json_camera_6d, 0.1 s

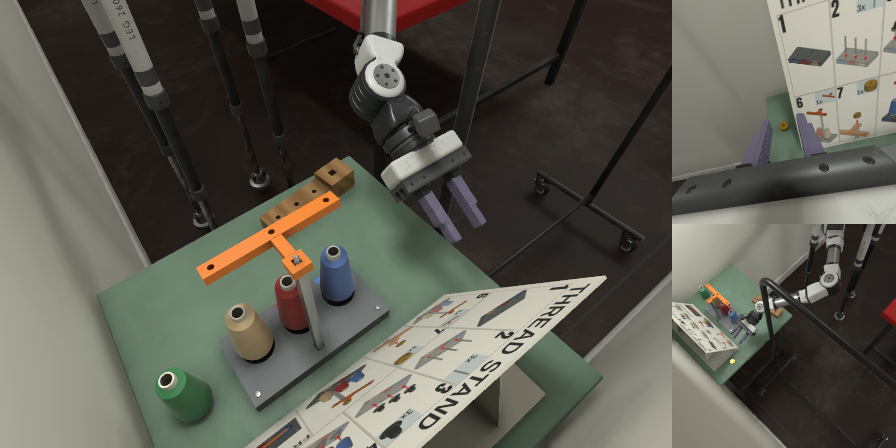R 173 3 540, 52 85 -9, -83 47 -30, 35. Base. Camera 1379, -7 -62 -79
{"arm": {"position": [0.173, 0.003, 0.540], "rotation": [0.213, -0.231, -0.949, -0.828, 0.474, -0.301], "gripper": 0.035}, "base": [0.000, 0.000, 0.000]}

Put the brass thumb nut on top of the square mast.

{"arm": {"position": [0.202, -0.030, 0.563], "rotation": [0.227, -0.239, -0.944, -0.808, 0.495, -0.320], "gripper": 0.035}, "base": [0.010, -0.008, -0.031]}
